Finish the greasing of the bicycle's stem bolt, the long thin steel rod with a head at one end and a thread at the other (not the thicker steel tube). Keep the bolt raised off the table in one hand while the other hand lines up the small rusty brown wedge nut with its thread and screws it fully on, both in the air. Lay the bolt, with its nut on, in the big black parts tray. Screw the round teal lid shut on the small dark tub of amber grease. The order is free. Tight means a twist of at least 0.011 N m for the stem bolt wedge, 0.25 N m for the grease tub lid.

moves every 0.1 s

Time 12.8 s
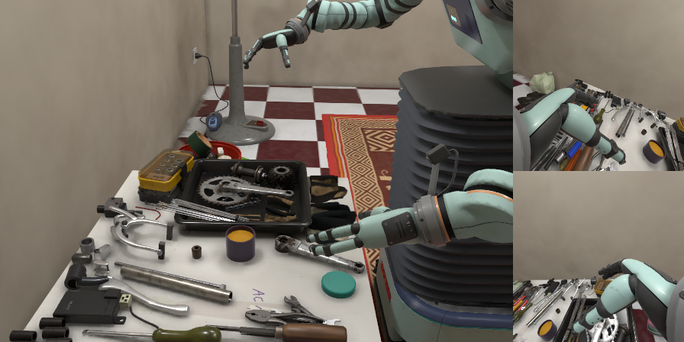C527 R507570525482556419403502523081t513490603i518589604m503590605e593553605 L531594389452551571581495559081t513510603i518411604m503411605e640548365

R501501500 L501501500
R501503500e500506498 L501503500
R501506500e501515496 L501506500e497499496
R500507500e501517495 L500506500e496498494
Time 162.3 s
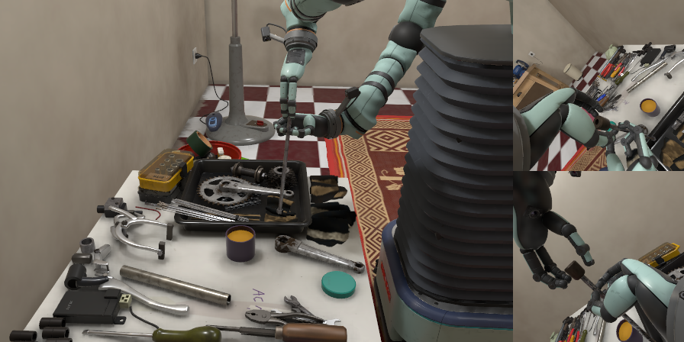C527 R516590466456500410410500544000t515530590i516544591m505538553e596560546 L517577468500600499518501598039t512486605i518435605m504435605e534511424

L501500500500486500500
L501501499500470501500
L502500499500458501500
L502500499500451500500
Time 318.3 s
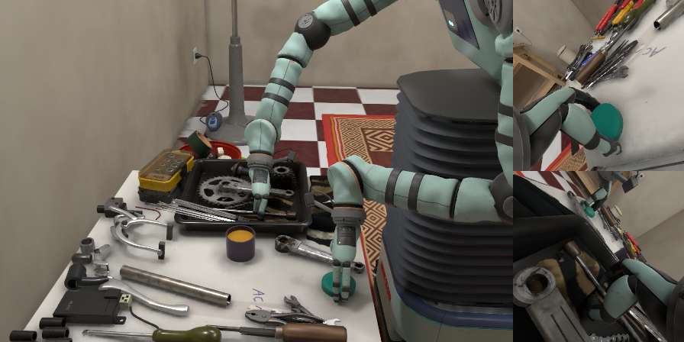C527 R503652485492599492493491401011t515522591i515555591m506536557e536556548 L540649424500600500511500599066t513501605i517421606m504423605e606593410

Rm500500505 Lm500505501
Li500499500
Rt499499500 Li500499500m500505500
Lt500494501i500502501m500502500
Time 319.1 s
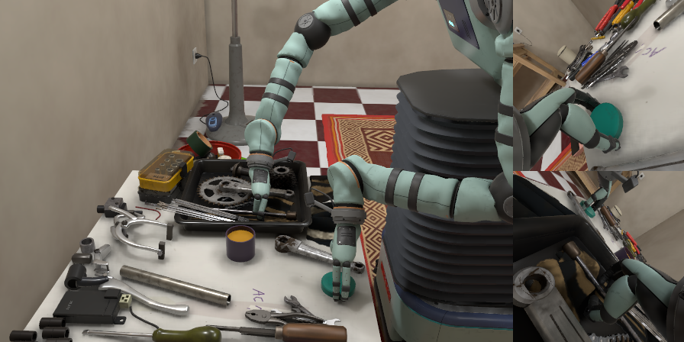C527 R503652485492599492493491401012t514522590i515557591m506536562e537556548 L540649424500600500511500599060t513496605i518424606m504424605e606593410

Lt501474497i499516499m500513498
hold
Lm500512499
R500500500
R500497500 L500500500
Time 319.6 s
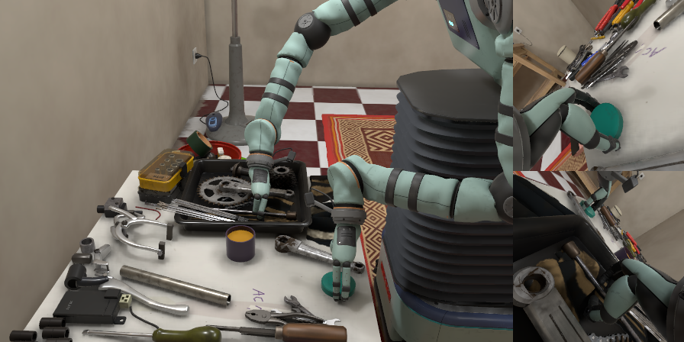C527 R503652485492599492493491401012t514522590i515557591m506536562e536556548 L540649424500600500511500599060t513497605i517424606m503425605e606593410

R501494500 L500497501
R502488501 L499493501
R502481502 L498489501
R503478502498502498500 L495485503
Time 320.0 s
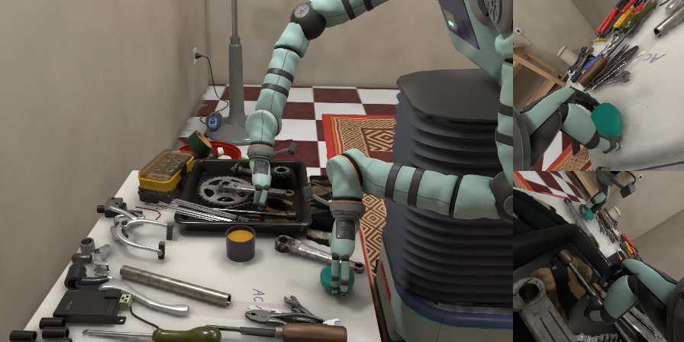C527 R503645486492599492493491401012t514522590i515557591m506536562e534550551 L539645425500600500511500599060t513497605i517424606m503425605e607593411

R503477503496504496500 L491482506
R503480504493506494500 L485480508t499473497i500515500e489502515
R504485504490508493500 L481480511e484502516
R504487505488509492500 L478482512500501500500
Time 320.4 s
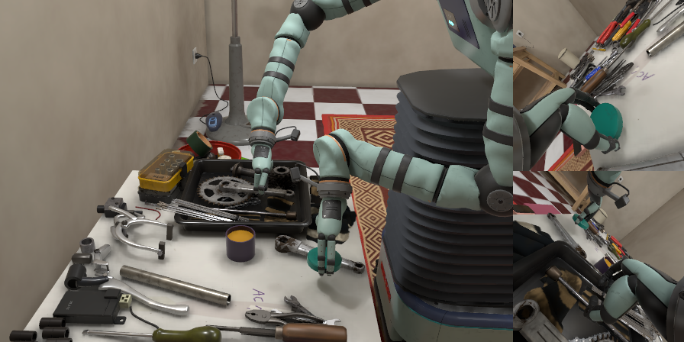C527 R505636487500598481481481404012t514522590i515557591m506536562e534546560 L532636429500600500511500599060t512497605i518424606m503424605e603594418

R503488505487510491500 L476486513500502500500
R503489505487510491500 L474492515501503500500
R504491505488510491500 L472496516502503500500
R504491504488510491500 L471498516502503500500e469498508
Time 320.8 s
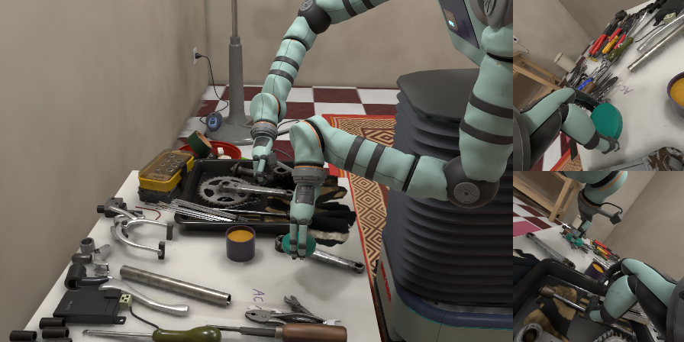C527 R507631489509592463463469413012t514522590i515557591m506536562e540550569 L520633435501600502515498599060t512497605i518424606m503424605e592594425

R503492504487510491500 L471499516502504500500
R503493504487511491500 L470499515503504500500
R504493504487511491500 L470498516503504500500
R504494504488510491500 L472499515503504500500t502474497
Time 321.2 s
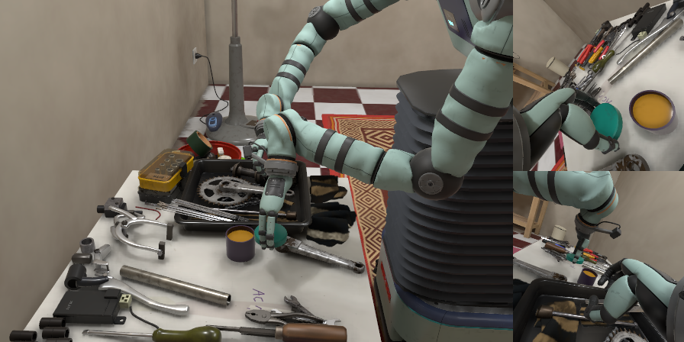C527 R508627490515582445445460427012t514522590i515557591m506536562e547556576 L506632442502600506521494598060t512497605i518424606m503424605e579592428

R504495504488510491500 L473499514503503501500e470492503
R504495504488510491500 L475500513502503501500
R504495504487510492500 L478501512501502500500
R504496503487511492500 L483502509501501500500
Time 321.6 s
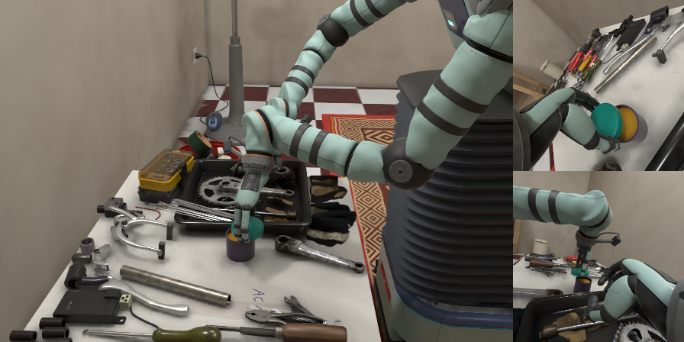C527 R509624492515568428429457444012t514522590i515557591m506536562e555561580 L495632447502600507524492597060t512497605i518424606m503424605e567589430

R504496503488511491500 L488503506
R504496503488510491500 L492503504
R504497503487510491500 L496501502
R504497502487511492500 L499501501
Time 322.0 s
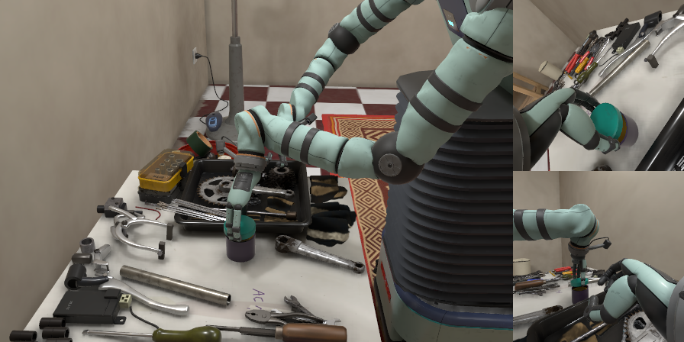C527 R511622493512552415416460464012t514522590i515557591m506536562e563567582 L492633449502600508524492597060t512497605i518424606m503424605e562587431

R504497502488511492500
R505498503488510491500 L500501500
R505498503488510491500
R504498502488510492500
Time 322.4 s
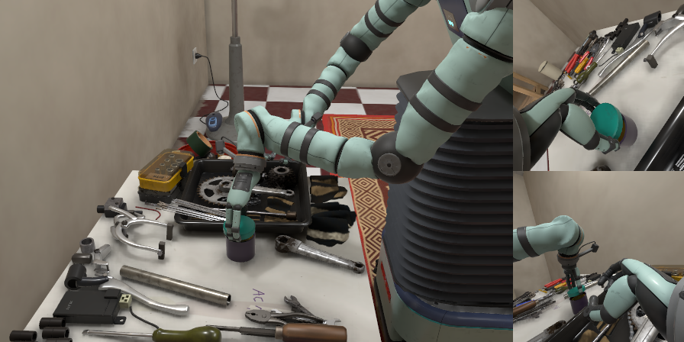C527 R512620494504535406406468485012t514522590i515557591m506536562e572573582 L492633449502600508524492597060t512497605i518424606m503424605e562586431

R505498502488511492500
R505499502488511491500
R505500502488510491500
R504500502488510491500
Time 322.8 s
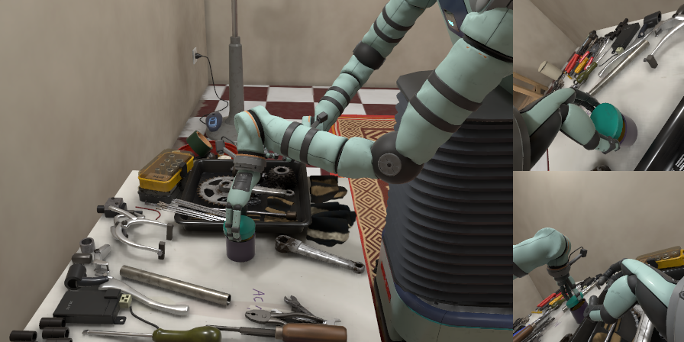C527 R513618495492518402402481504012t514522590i515557591m506536562e581579581 L492633449502600508524492597060t512497605i518424606m503424605e562586431

R505500502488510491500
R505500502488510492500
R504500501489510492500
R503500501491508494500
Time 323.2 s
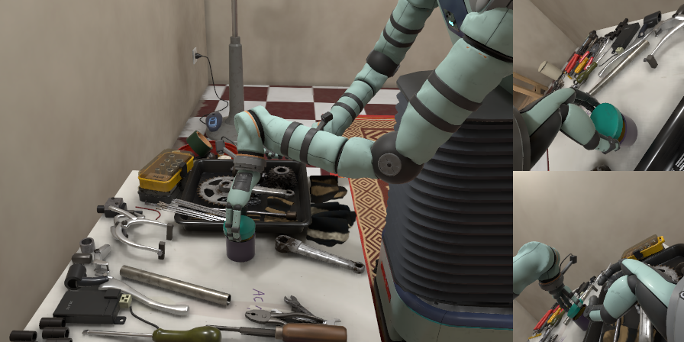C527 R515618496479503402402497521012t514522590i515557591m506536562e591583577 L492633449502600508524492597060t512497605i518424606m503424605e562586431

R503499501494506496500
R502500500497503498500
hold
hold
hold
